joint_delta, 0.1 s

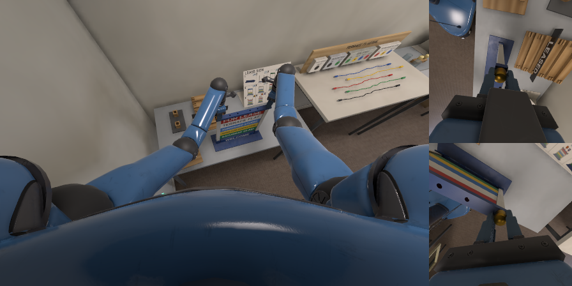R joints 13 46 49 0 -96 112, 670 -356 349, -1 0 -100, 81 -58 -1, 26. L joints -26 38 66 0 -104 133, 588 -38 350, 0 -1 -100, 96 29 0, 27. Torso joints 835. Base. Camera 91 -2 1039, 43 -1 -90, -3 -100 0

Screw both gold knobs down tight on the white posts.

R500500500499502500474 L500502496500500220474 B500500500
